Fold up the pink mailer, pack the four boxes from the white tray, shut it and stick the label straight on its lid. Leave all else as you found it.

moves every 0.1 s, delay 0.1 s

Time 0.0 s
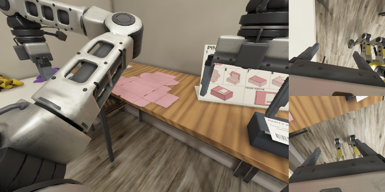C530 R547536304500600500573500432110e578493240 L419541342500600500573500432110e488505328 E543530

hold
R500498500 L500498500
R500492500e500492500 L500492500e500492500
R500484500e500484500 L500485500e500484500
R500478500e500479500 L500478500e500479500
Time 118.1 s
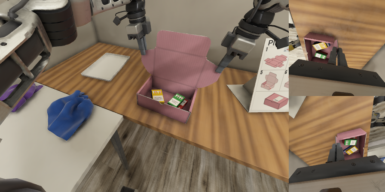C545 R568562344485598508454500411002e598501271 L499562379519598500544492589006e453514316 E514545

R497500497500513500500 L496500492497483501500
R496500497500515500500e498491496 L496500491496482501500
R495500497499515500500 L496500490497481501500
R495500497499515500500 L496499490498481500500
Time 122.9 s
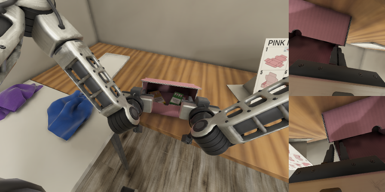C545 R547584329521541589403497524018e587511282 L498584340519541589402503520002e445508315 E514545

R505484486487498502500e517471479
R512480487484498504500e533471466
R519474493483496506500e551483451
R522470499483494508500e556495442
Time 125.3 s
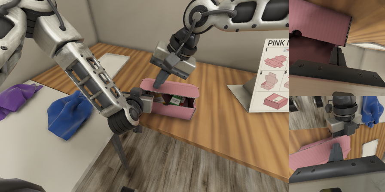C545 R509566325464593509410463521000e587502279 L498584340519540589402503520002e445509315 E514545

R501510500499500500500
R503503500498500500500
R507498499496500501500
R513494497493500502500
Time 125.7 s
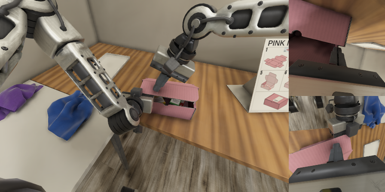C545 R509567325463593507410462521000e587504280 L498584340520540589402503520002e445509315 E514545

R521495495490500502500
R525498495489500502500
R522499496490500501500
R517500497492500501500 L499500501500500499516
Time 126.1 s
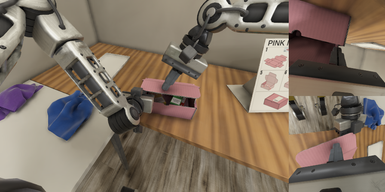C545 R517565323459591495411462526000e592507278 L498584340520541589402502520002e445509315 E514545

R510501498
hold
hold
hold
hold
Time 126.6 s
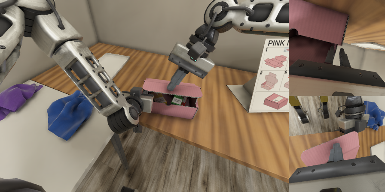C545 R520565323459591490412463528000e594509278 L498584340520541589402503521018e445509315 E514545

L498493492497501501500e489497498
L495487485494502503500e477493496
L488485487492505506500e462489492
L483487493491508508503e449487487
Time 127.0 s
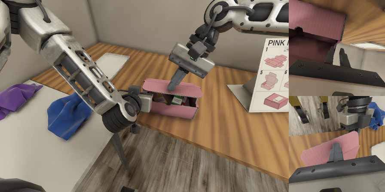C545 R520565323459591490411463528000e594509278 L496580336521547586403501523018e440507314 E514545

L480489503491511509500e441491480
L481492513491512509509e441496476
L487490522489510509500e455496477
L494486527487508509519e473493482
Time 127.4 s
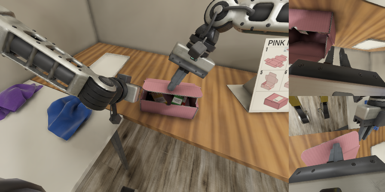C545 R520565323459591490411463528000e594509278 L488576339526561575408493538022e417503307 E514545

L502482528485507508500e488493489
L508482525485507505514e497498497
L521484517487508499500e503506505
L532487510488509494516e509509510
